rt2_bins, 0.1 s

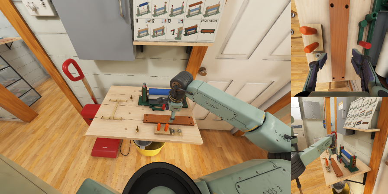R 609 20 72, 10 3 -99, 95 31 11, 71. Base. Head 21 43. Camera 233 30 539, 68 26 -69, 36 -93 0

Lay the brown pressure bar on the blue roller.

0 127 128 128 129 127 126 105 128 128 128 128 128
